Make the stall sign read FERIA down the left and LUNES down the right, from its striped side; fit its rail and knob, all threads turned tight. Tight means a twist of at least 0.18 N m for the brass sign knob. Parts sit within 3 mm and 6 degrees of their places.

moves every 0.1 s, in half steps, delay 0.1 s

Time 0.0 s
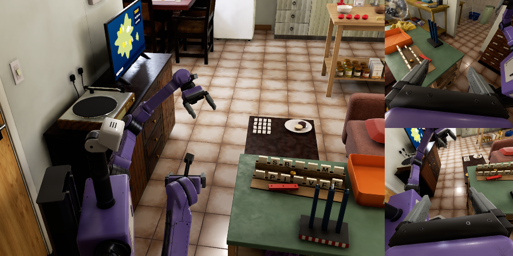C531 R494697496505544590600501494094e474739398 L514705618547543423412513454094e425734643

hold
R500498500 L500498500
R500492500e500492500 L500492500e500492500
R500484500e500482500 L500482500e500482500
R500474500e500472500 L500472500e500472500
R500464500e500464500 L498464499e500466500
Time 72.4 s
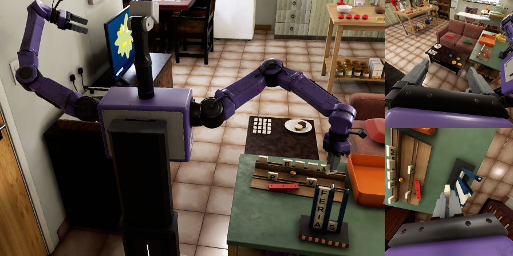C531 R628719528500600500516500401010e580651596 L380626693587543525522513403094e333655614

R513508424500564500500
R510512447498542499500
R506508473498520499500
R501504490
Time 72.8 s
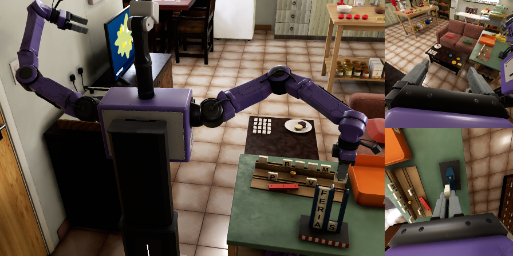C531 R631718513499600501470500404010e585654582 L380626693587543525522513403094e333655614

hold
hold
hold
R502510499500500500505
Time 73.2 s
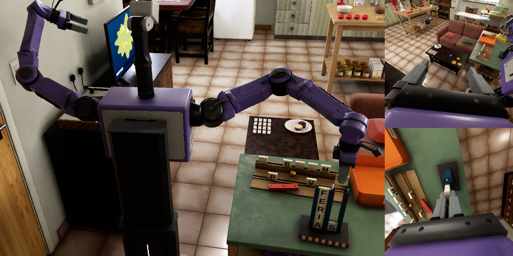C531 R631719512500600500469500405010e586654582 L380626693587543525522513403094e333655614

R502520501
R500536500
R500546500
R500560500
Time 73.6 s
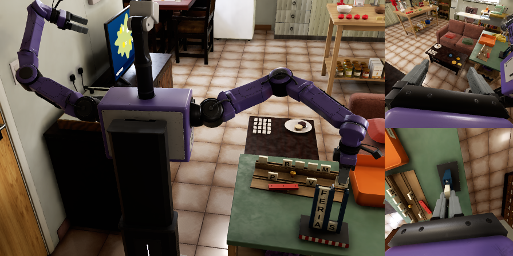C531 R631722512500600500469500405010e586655582 L380626693586543525522513403094e333655614

R500568500
R500576500e509530497
R500580500
R500572500
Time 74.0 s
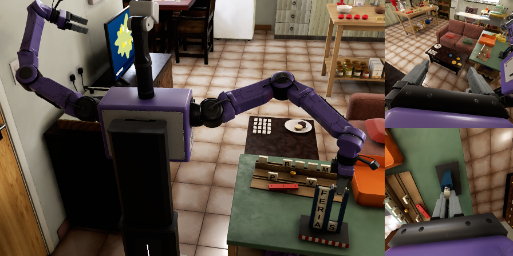C531 R631736512500600500469500405010e588660581 L380626693587543525522513403094e333655614

R500558500
R500534500
hold
hold
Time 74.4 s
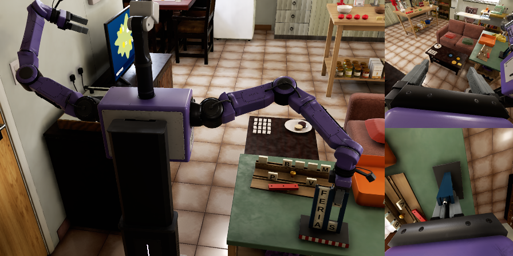C531 R631746512500600500469500405010e589663579 L380626693586543525522513403094e333655614

hold
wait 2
R500500500500500500514
hold
hold
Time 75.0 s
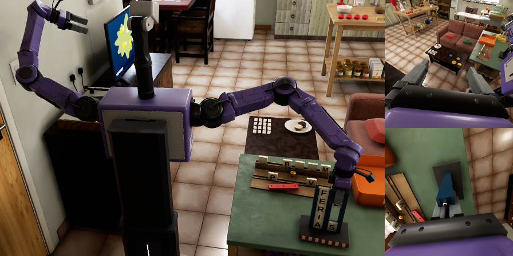C531 R631746512500600500469500405023e589663579 L380626693586543525522513403094e333655614

hold
R500488500
R500470500
R500444500
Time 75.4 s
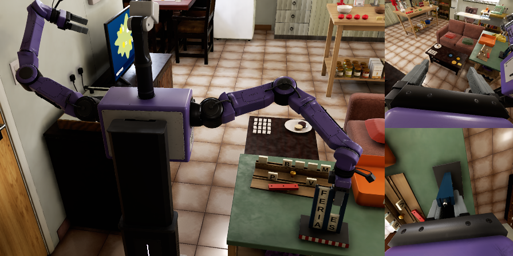C531 R631744512500600500469500405024e588662580 L380626693586543525522513403094e333655614

R498422499
R498404501500498500503
R496398505500496500500
R489414528500480500500
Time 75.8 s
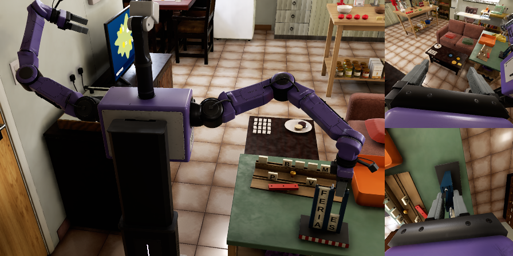C531 R631730512500600500470500405027e586656582 L380626693586543525522513403094e333655614

R473444563500452500500e471466567
R459476594500426500500e463476593
R452500611500414500500
R452520615499410502500
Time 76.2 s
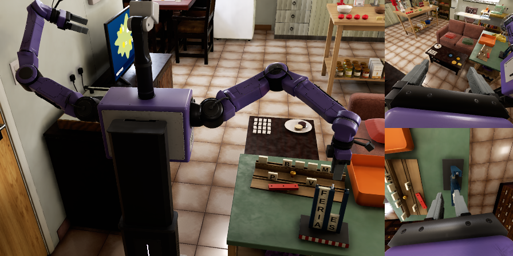C531 R626720524501600500501500400027e580651597 L380626693586543525522513403094e333655614

R451536613501410502500e446496594
R452544609501410502500e444504589
R453548607501410502500e439506584
R453548607500410500500e434506578
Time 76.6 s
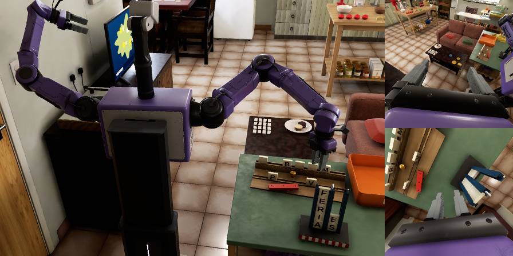C531 R618725542501600500549500413027e572651610 L380626693586543525522513403094e333655614

R452546609500410500500e429510575
R452546609500412500500e425510569
R453546607499412502500e423512560
R453546605499412502500e418514557
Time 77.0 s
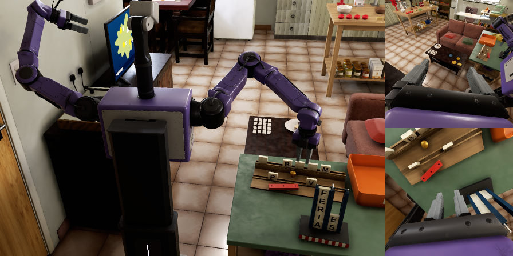C531 R608735564501600500591499460027e555653627 L380626693586543525522513403094e333655614

R453544605501410502500e415516552
R453544607502410501500e413518547
R455544607502412501500e410520542
R455544607500412500500e410520533
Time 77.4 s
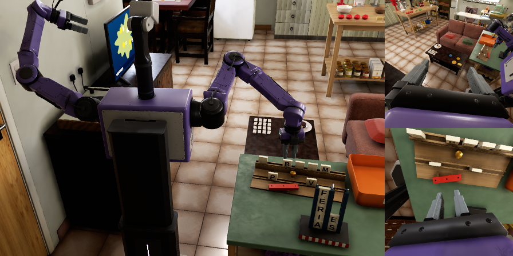C531 R599743584501600500599499516027e538656636 L380626693586543525522513403094e333655614

R455546607499412502500e410522527
R455544607502412501500e412524521
R455546607502412501500e416528516
R457550600502416501500
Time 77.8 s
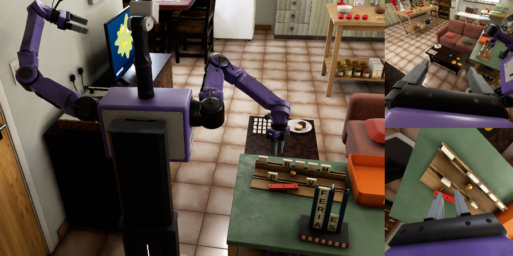C531 R592751601500600499579500561027e526660640 L380626693586543525522513403094e333655614

R463562587500422500500e453514504
R472564565500438500500e485502500
R483556543502458501500e509492498
R491538522502476501500e515492498
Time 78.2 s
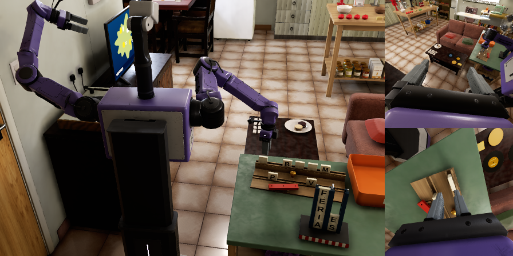C531 R584763619501600500537500593027e516663641 L380626693587543525522513403094e333655614

hold
hold
hold
R500500500
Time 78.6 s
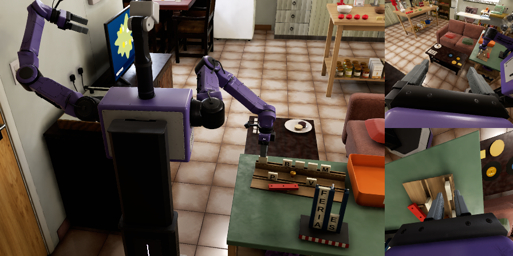C531 R583766620500600500530500595027e518662641 L380626693586543525522513403094e333655614

hold
R502508499
R501522498
R500534500499500502500
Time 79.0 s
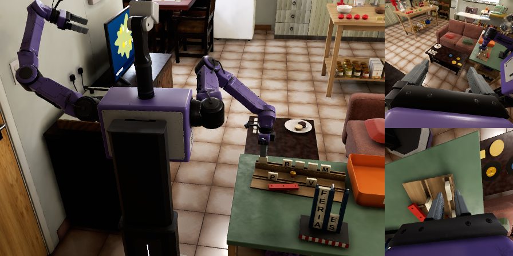C531 R583767621500600500530500595027e518663641 L380626693587543525522513403094e333655614

R498540499
R500532500
hold
R500506500500500500473
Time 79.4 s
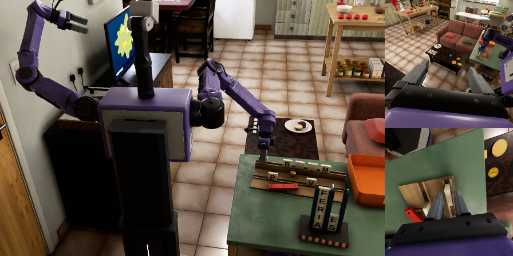C531 R583773621500600500530500595027e521666642 L380626693586543525522513403094e333655614

R500500500
hold
hold
R500488500e492498500
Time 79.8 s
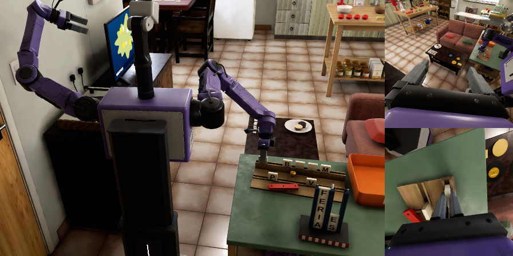C531 R583774620500600500530500595010e521666642 L380626693587543525522513403094e333655614

R500468500e482484499
R502442492501506498500e483466493
R508418480500518500500e489448488
R520412454500540500500e509444484
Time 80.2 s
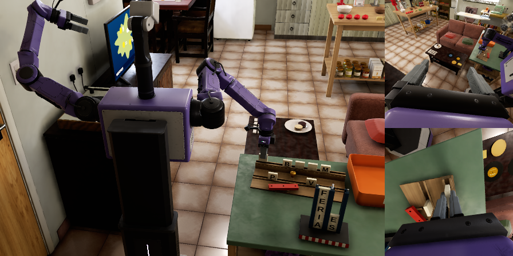C531 R583767620500600500533500595010e518661641 L380626693586543525522513403094e333655614

R533424424500564500500e536450484
R542440402500584500500e562460481
R548448391499594502500e575466479
R548450389499596502500e578472476
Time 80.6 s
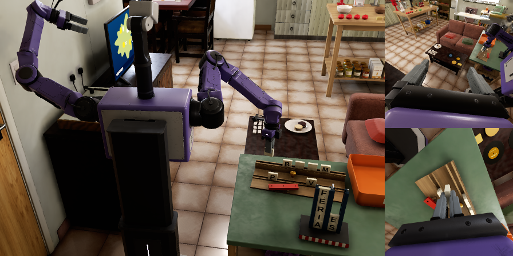C531 R588754609500600501562499578010e524654638 L380626693587543525522513403094e333655614

R546448389498596499500e578476471
R546448389498596499500e579478468
R546448389498596499500e581482462
R548450389500596500500e582486458
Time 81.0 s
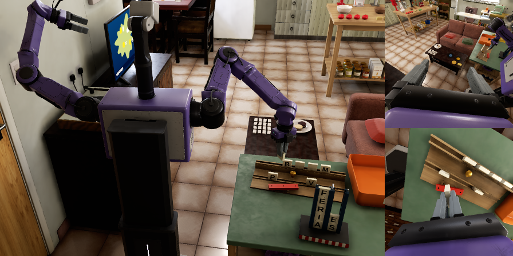C531 R598743586500600501598500520010e543648631 L380626693587543525522513403094e333655614

R548450389498596499500e579488453
R548450391498596499500e576490448
R548448391498596499500e574492443
R548448391500596500500e572494436
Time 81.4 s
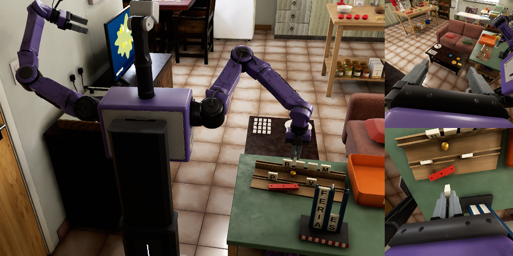C531 R607734565500600500591500460010e558646622 L380626693587543525522513403094e333655614

R548448389500596500500e569496431
R548450389498596499500e564498426
R548450389498596499500e561500422
R548450389498596499500e557502417
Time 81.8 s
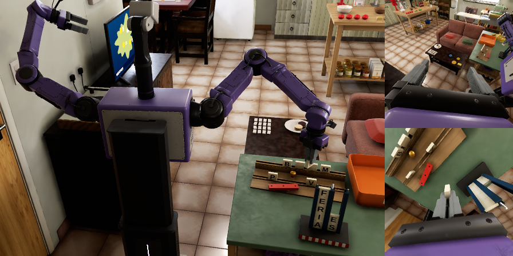C531 R616724545500600501551501414010e570645608 L380626693587543525522513403094e334655614

R546452389498596499500e554504412
R546466391498588499500e551512407
R548488391498578499500e551524402
R541506406500562500500e541530412
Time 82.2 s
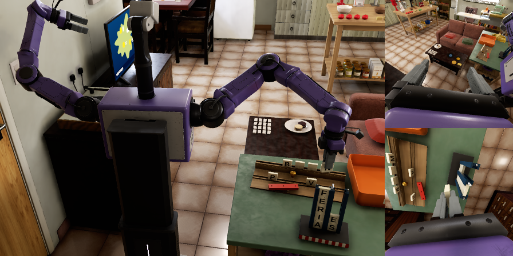C531 R625716525499600500495500400010e580647591 L380626693587543525522513403094e333655614

R534514429501542498500
R522512456499524498500
R510506480
hold
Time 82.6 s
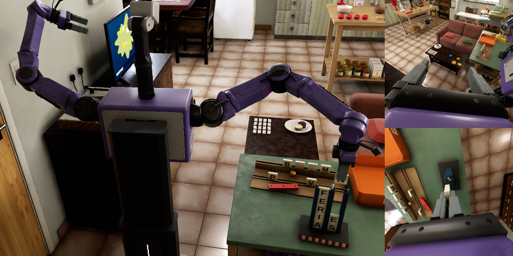C531 R631719513499600501471500404010e584651581 L380626693587543525522513403094e334655614

hold
hold
hold
R502510501500500500505
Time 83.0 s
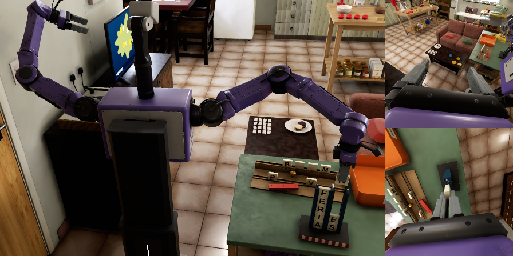C531 R631719512500600500469500405010e585651581 L380626693587543525522513403094e333655614

R499520502501502498500
R499536502
R499546502
R500560500
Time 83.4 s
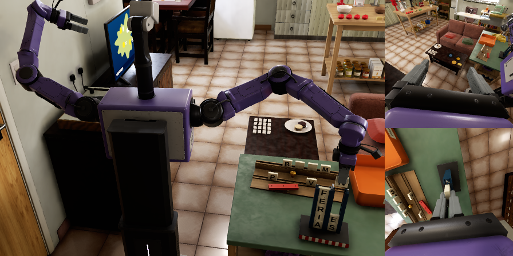C531 R631723512501600500469500405010e585653581 L380626693587543525522513403094e333655614

R500570500
R500580500
R500582500
R500572500
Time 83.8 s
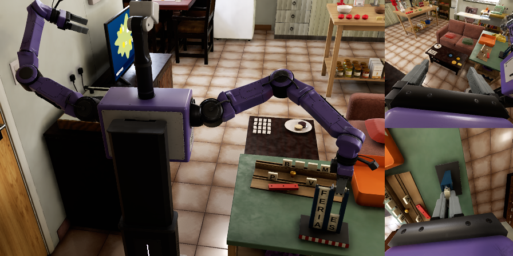C531 R631736512500600500469500405010e587657579 L380626693587543525522513403094e334655614

R500558500
R500534500
hold
R500502500
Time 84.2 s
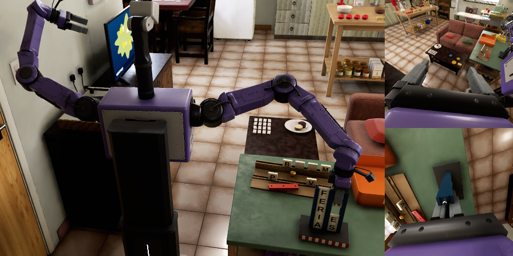C531 R631746512500600500469500405010e588659578 L380626693586543525522513403094e334655614

hold
hold
R500500500500500500514
hold
hold
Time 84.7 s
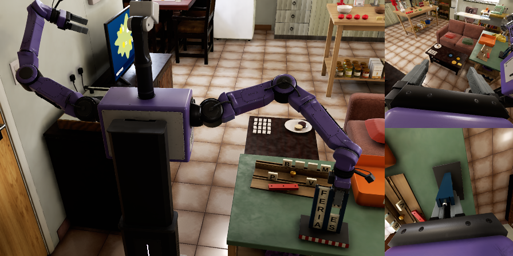C531 R631746512501600500469500405025e588659578 L380626693586543525522513403094e333655614

hold
R500488500
R500470500e497494510
R500442500e493484515
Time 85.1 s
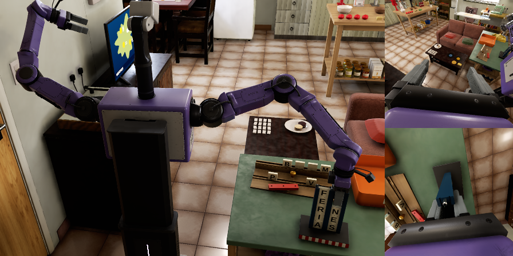C531 R631744512501600500469500405024e588659578 L380626693586543525522513403094e333655614

R500418500e491478516
R499402504500496500503e489470515
R500396508500494500500
R496414532499472502500
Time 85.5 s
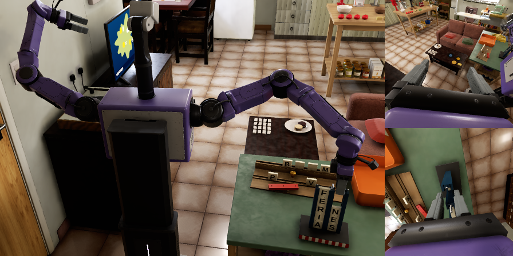C531 R631730513501600500470500405027e586656581 L380626693586543525522513403094e333655614

R496446570499440502500
R494484603500410500500e467472576
R493514619502396501500e464482583
R492536621499390502500e465494581
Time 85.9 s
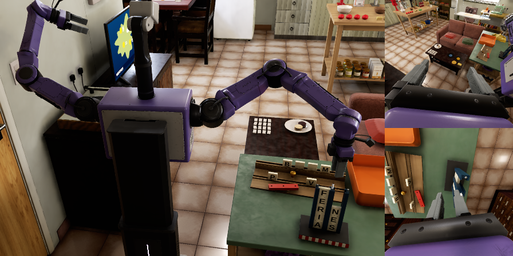C531 R630722528501600500518500402027e580648594 L380626693586543525522513403094e334655614

R493550619499390502500e465498575
R492556615500390500500e465502569
R492556615502392501500e464504562
R492554615502392501500e464506558
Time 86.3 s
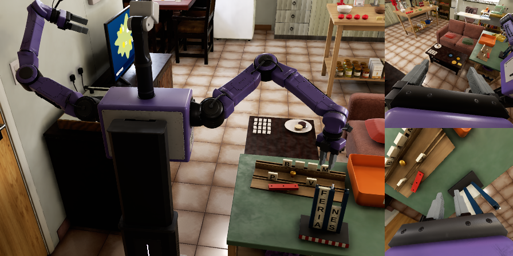C531 R628731550501600500577499436027e573648607 L380626693586543525522513403094e333655614

R492554615502392501500e465510554
R492556615500390500500
R492556615500392500500
R494556615500392500500e466516544
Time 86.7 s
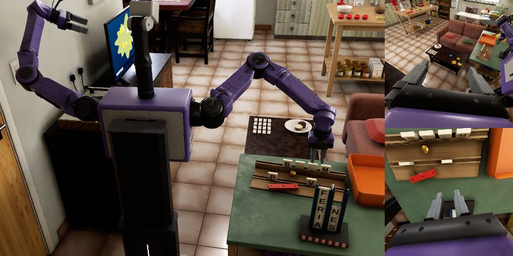C531 R627742571500600500600500501027e566650617 L380626693586543525522513403094e333655614

R495554613500392500500e469520541
R495554613500390500500e469524539
R494554615502392501500e473524534
R493560606502398501500e478530531
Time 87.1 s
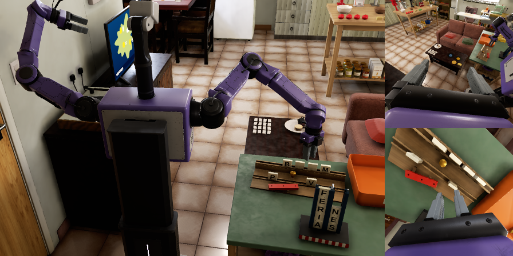C531 R625752593500600500576500565027e560654624 L380626693586543525522513403094e333655614

R495566593500406500500e486538527
R496568568500426500500e494540519
R497558543500448500500
R498540520502472501500
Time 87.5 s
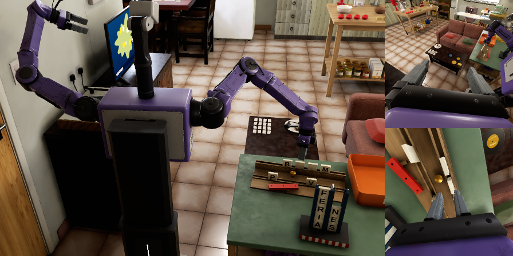C531 R624764607500600500536501593027e558662628 L380626693586543525522513403094e333655614

R500520508502488499500
hold
hold
R500498500500500500500
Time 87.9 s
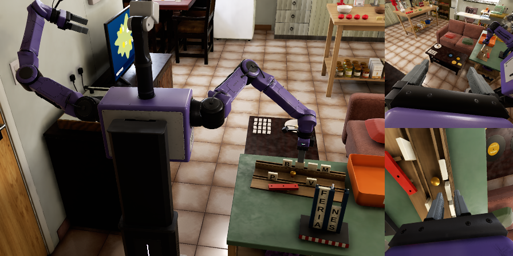C531 R624766608500600501530499595027e559663628 L380626693586543525522513403094e333655614

hold
R501506498
R501520498
R498534499
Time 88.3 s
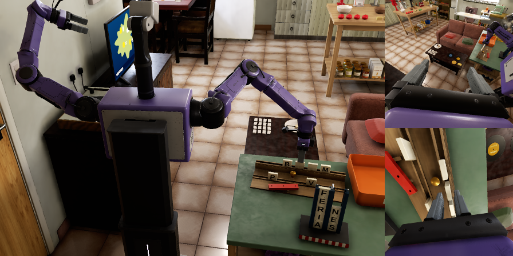C531 R624768607500600500530500595027e560663628 L380626693587543525522513403094e333655614

R500538500
R500530500
R500518500
R500506500500500500473
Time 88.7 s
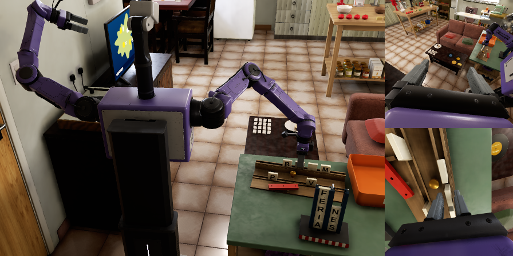C531 R624773608500600500530500595027e561667628 L380626693586543525522513403094e333655614

hold
hold
hold
R500490500
R500470500e488484505
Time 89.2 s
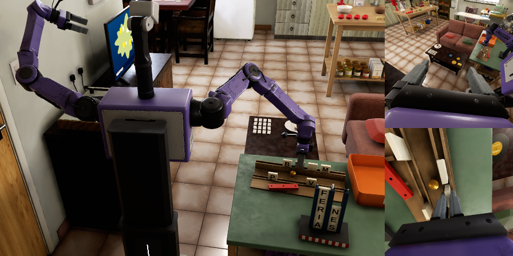C531 R624774607500600500531500595010e561666628 L380626693587543525522513403094e333655614

R499444496500506500500e482468505
R500422485500514500500e479454502
R501414461500538500500e488450492
R504420432499566502500e501456484
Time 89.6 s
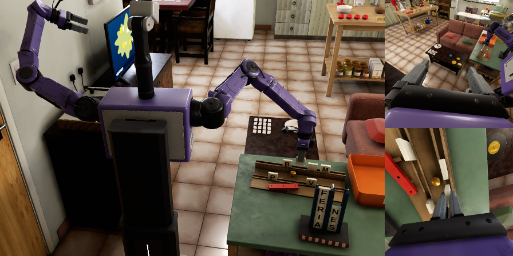C531 R624763606500600500536500593010e558659628 L380626693586543525522513403094e333655614

R505432407499590502500e514462475
R507440394499602502500e522468469
R508444392500606500500e525472466
R506444391500608500500e528478464
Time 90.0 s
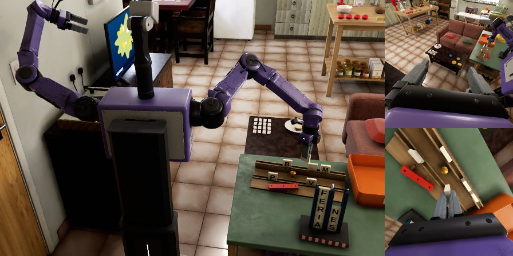C531 R625750589500600500580500560010e562653622 L380626693587543525522513403094e333655614

R506442391498608499500e528480463
R506442391498608501500e531482459
R508442392499608502500e532484455
R508442392500608500500e533488454
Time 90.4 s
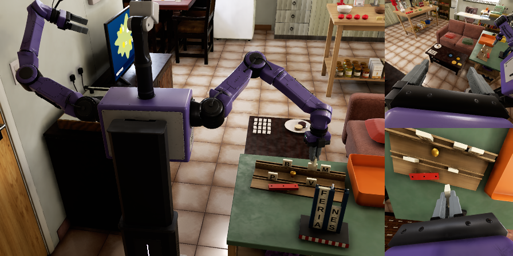C531 R627739569500600500600500495010e567649615 L380626693587543525522513403094e333655614

R508444392500610500500e534492452
R506444391498610499500
R508444392498608499500
R506442391498608499500
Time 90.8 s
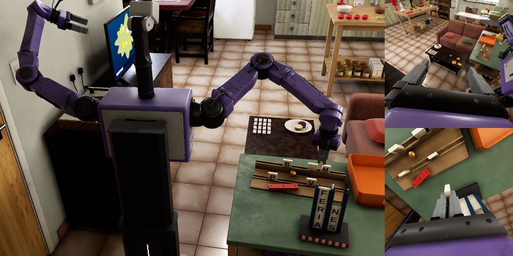C531 R628729549500600500573500432010e574647605 L380626693587543525522513403094e333655614

R506444391500608500500e532498435
R506446391500608500500e533504433
R508460392500602500500e534512429
R507480394498590499500
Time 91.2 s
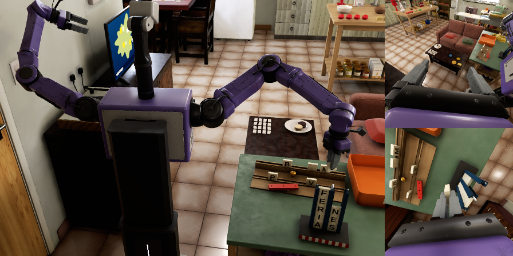C531 R630718529500600501513501401010e580647592 L380626693587543525522513403094e333655614

R507500408498568499500
R504512430498546499500
R504512459500526500500
R501508482
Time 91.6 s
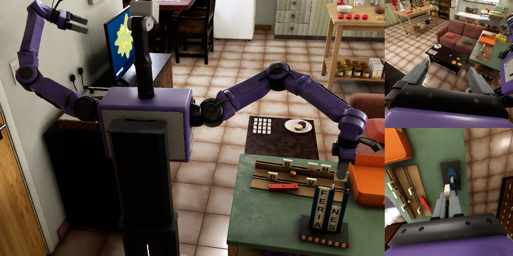C531 R631718514500600500474500403010e584650583 L380626693587543525522513403094e333655614

R501502496500504500500
hold
hold
hold
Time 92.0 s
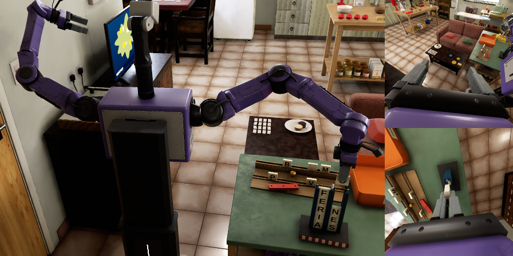C531 R631719512500600500469500405010e585651580 L380626693587543525522513403094e333655614

R498508501498500499505
R496518501
R498534501
R498546499
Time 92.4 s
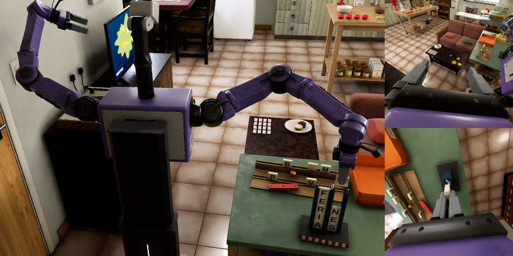C531 R631721512500600500469500405010e585651581 L380626693586543525522513403094e333655614

R500560500
R500568500
R500578500
R500580500e511530491
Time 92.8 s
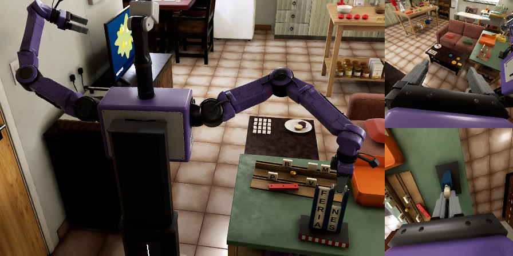C531 R631732512500600500469500405010e586654580 L380626693587543525522513403094e333655614

R500574500e511530491
R500560500e509526492
R500536500
hold
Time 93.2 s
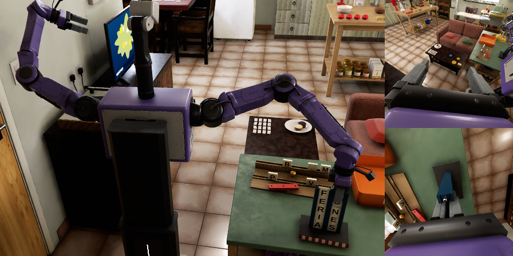C531 R631745512500600500469500405010e588660578 L380626693586543525522513403094e333655614

hold
hold
hold
R500500500500500500514
